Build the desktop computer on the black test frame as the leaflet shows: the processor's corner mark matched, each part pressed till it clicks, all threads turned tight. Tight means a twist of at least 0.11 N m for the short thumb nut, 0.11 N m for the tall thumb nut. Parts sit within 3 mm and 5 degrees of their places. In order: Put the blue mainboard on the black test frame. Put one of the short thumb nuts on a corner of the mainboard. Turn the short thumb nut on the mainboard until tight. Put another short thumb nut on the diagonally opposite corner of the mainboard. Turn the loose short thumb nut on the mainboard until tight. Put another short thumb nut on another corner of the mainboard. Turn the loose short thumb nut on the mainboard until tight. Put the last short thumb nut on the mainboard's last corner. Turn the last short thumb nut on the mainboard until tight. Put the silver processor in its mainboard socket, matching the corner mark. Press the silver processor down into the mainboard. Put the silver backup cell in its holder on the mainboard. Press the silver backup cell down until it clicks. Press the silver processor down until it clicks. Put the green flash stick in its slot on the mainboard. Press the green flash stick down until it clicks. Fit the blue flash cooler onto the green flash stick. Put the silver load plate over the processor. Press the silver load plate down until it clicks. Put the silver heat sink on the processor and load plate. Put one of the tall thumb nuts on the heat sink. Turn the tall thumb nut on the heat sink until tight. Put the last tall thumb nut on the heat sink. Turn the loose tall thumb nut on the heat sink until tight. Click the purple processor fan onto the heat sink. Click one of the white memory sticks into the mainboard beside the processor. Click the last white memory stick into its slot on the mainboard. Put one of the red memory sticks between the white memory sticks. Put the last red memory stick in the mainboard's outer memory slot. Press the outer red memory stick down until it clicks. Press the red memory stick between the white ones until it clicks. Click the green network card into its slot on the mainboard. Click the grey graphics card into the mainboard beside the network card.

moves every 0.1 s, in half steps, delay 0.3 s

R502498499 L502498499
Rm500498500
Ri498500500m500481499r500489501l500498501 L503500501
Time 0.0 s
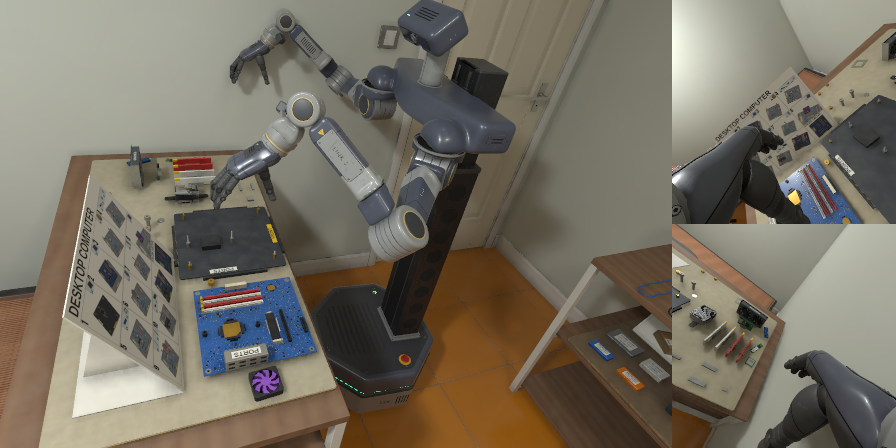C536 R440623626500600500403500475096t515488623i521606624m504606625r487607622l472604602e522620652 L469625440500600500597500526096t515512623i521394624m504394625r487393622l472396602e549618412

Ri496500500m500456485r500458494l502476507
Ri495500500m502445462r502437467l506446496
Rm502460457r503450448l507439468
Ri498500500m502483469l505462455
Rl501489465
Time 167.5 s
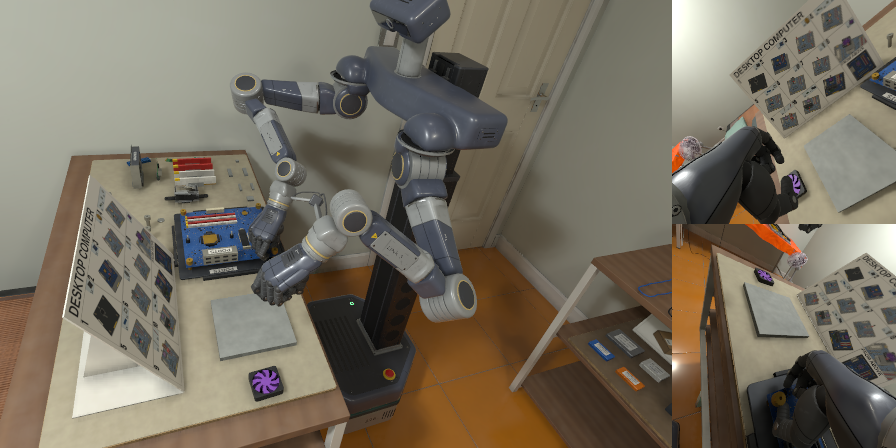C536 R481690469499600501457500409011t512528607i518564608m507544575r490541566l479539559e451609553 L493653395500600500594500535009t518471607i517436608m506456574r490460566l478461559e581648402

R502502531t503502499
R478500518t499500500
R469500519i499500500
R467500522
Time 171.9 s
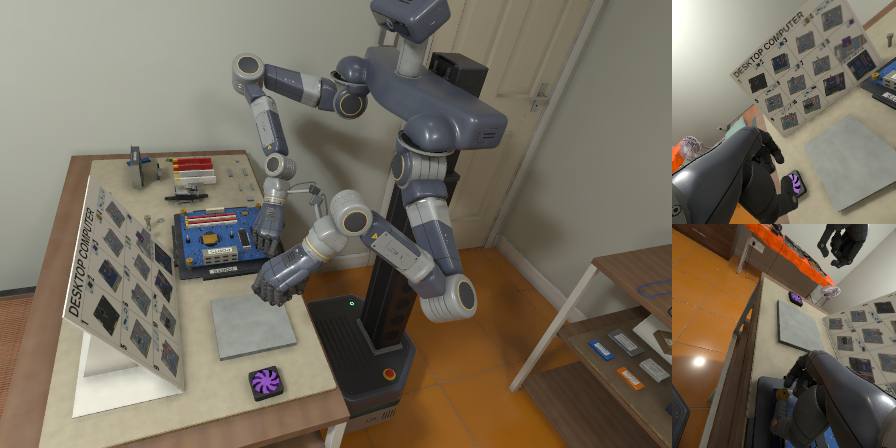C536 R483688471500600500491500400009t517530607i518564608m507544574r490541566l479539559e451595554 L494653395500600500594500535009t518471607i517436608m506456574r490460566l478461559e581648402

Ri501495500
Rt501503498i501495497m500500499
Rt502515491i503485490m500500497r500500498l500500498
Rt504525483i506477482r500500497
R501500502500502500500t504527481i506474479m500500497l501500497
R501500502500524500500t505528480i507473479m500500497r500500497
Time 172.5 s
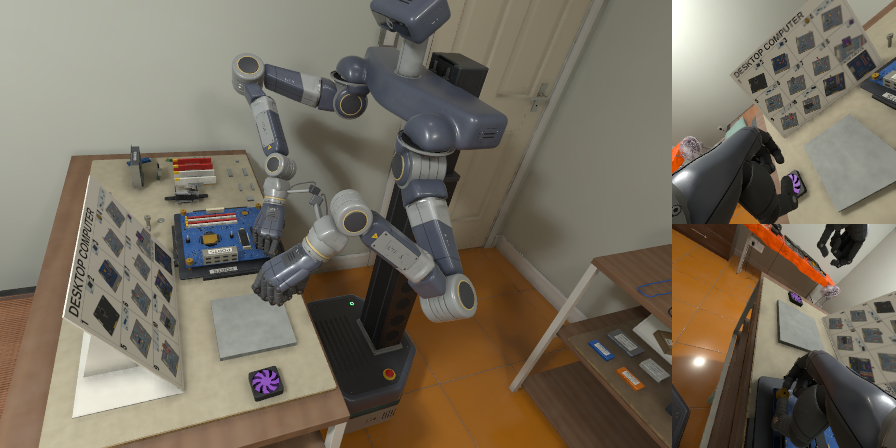C536 R483689471500600500491500400003t517533606i518560608m507544573r490541565l479539559e451595554 L494653395500600500594500535009t518471607i517436608m506456574r490460566l478461559e581648402

R501500502498546501500m500500497r500500497l501500498e495564510
R501500502498556501500i507472478m500500497l500500498
R501500502500558500500t505527480m500500497r500500497l500500498
R501500502500560500500e506552468
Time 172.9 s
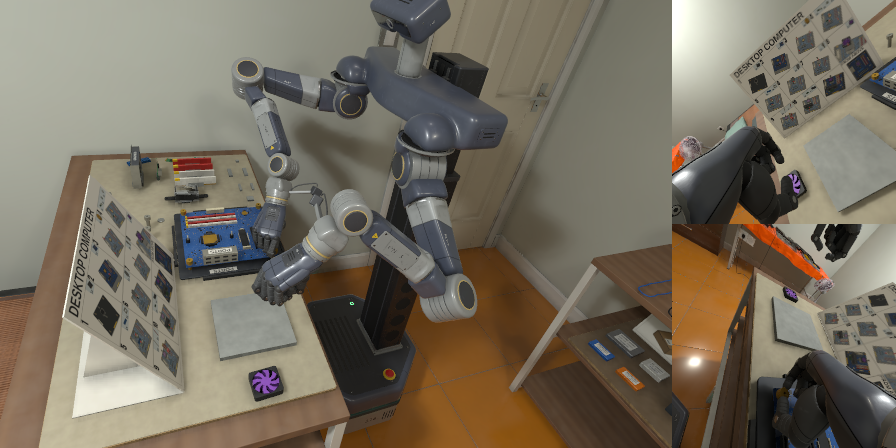C536 R483688471500600500475500403003t517534606i518561608m507544569r490541561l479539556e450602555 L494653395500600500594500535009t518471607i517436608m506456574r490460566l478461559e581648402

R498500501500560500500m500500497r500501497l500501498
R498500501500560500500
R498500504500560500500t508527479m500500497r500501498l500501498e517540450
R499500503501558502500
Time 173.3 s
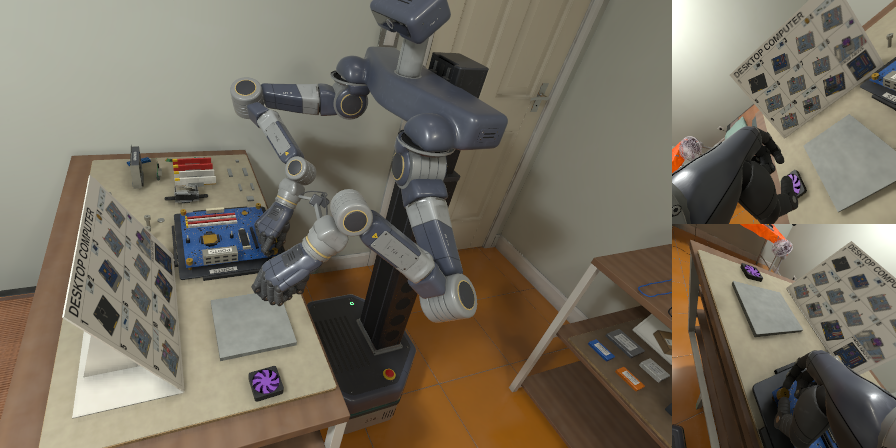C536 R484688471500600500436500423003t514535606i518561609m507544566r490541559l479540554e451614550 L494653395500600500594500535009t518471607i517436608m506456574r490460566l478461559e581648402

R499500503501558502500
R499500503500558500500t509527479m500501499r500501499l500501499e525536452
R499500503500560500500
R499500503501560502500
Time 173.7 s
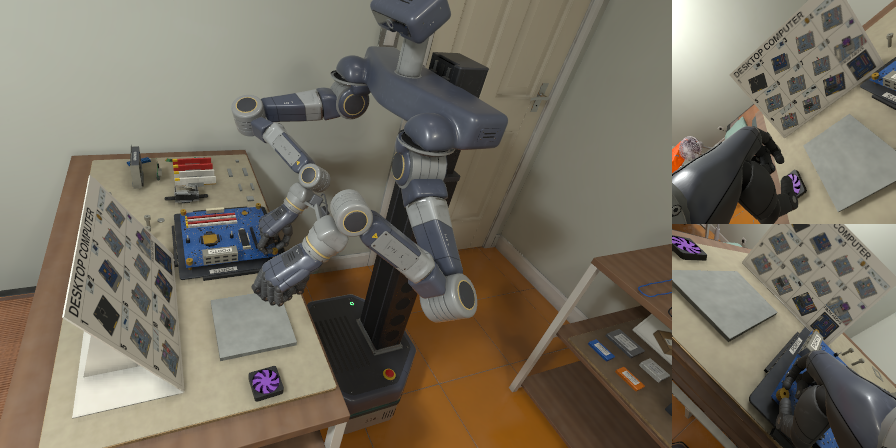C536 R484688471500600500410500457002t512535606i519560608m507544563r490541557l478541552e455623540 L494653395500600500594500535009t518471607i517436608m506456574r490460566l478461559e581648402

R500500504500558500500e524514455
R500502504500558500500e517484450
R500500504500554500500t513527478r499501500e513472452
R501500506500534500500e509480472
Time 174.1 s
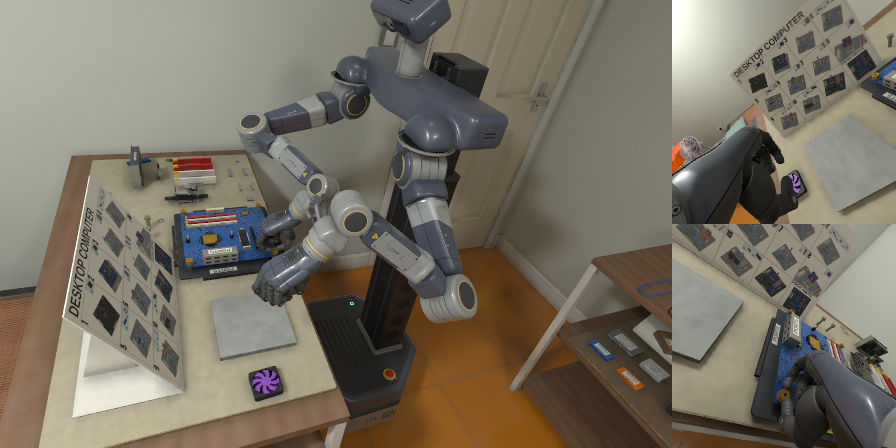C536 R484688471500600500400500499002t510535606i519560608m507545562r490542556l478542551e460629530 L494653395500600500593500535009t518471607i517436608m506456574r490460566l478461559e581648402

hold
R501500506502504499500
hold
Rt515528478
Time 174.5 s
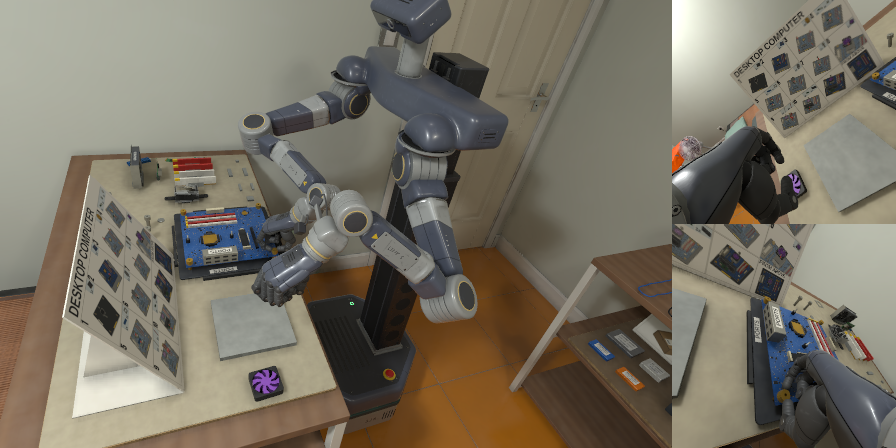C536 R484688471499600500403500524002t509535606i519560608m507545562r490543556l478542551e462625523 L494653395500600500594500535009t518471607i517436608m506456574r490460566l478461559e581648402

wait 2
Rt509516491i502484491
Rt499500500i500499500
Rt500498500i500502500
Rt500497500i499504500
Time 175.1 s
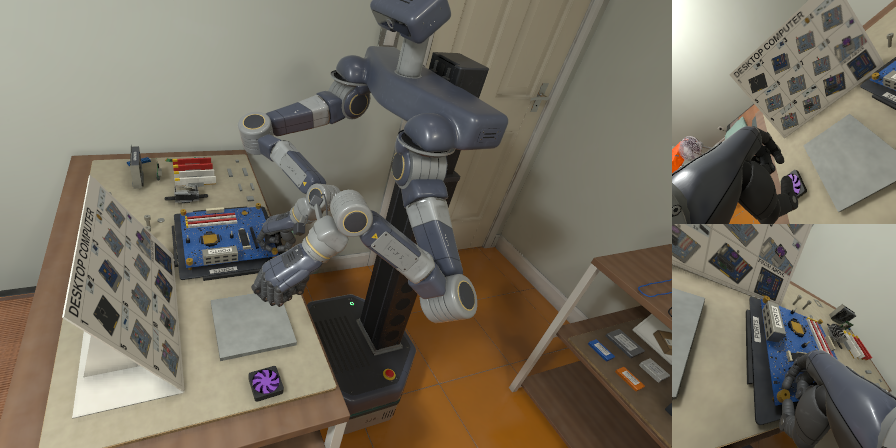C536 R484688471500600500403500525002t509535606i519560609m507545562r490543556l478542551e462625523 L494653395500600500594500535009t518471607i517436608m506456574r490460566l478461559e581648402

Rt500496500i499505500
Rt502495500m500499503r500499502l500499501
R500500500t505497500i499501499m500499507r500500504l501497503
Rt506499500m500498507r500500504l500499504
